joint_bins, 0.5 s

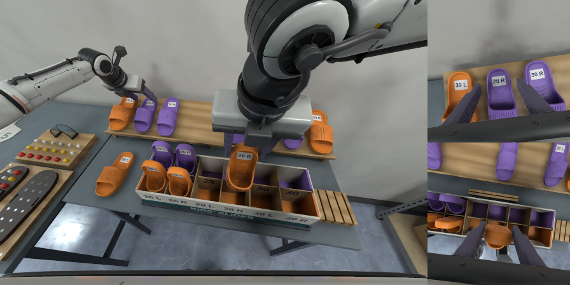R joints 120 26 -97 124 -78 85 -76, 360 -69 265, 25 -4 -97, -14 -99 0, 60. L joints 82 38 -84 60 75 -54 16, 735 302 149, 56 -9 -82, -15 -99 0, 80. Torso joints 386. Base. Head 0 50. Camera 147 0 551, 64 0 -77, 0 -100 0

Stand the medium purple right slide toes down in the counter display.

122 126 121 135 113 122 137 118 123 117 130 109 130 134 118 160 128 128 128 128 128 128
